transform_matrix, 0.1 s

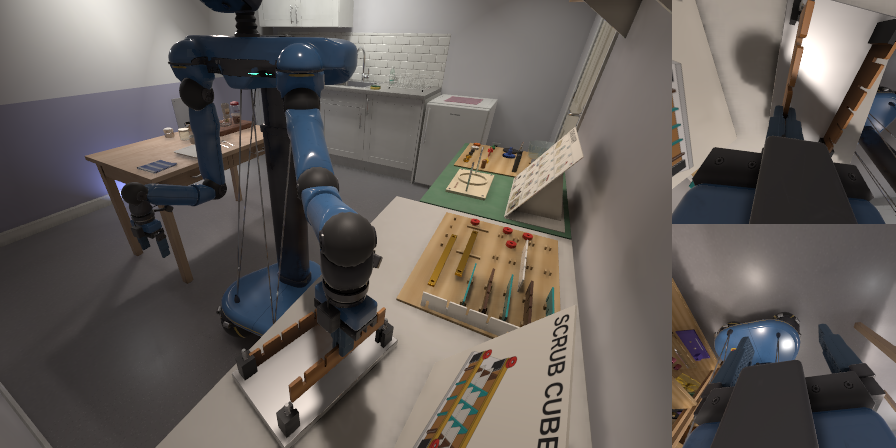R 396 -237 725, 0 0 -100, 0 -100 0, 94. L 610 602 937, 0 -1 -100, -35 -94 1, 5. Base. Camera 932 736 1400, -77 -36 -53, -43 90 1
right matrix: 1.000 0.000 0.004 0.396 0.000 -1.000 -0.001 -0.237 0.004 0.001 -1.000 0.725; gripper: 0.094
left matrix: 0.935 -0.354 -0.002 0.610 -0.354 -0.935 -0.006 0.602 0.000 0.006 -1.000 0.937; gripper: 0.005
base: 0.000 0.000 0.000

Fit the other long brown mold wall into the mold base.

left matrix: 0.935 -0.355 0.000 0.610 -0.355 -0.935 -0.007 0.603 0.002 0.006 -1.000 0.929; gripper: 0.000
base: 0.000 0.000 -0.001
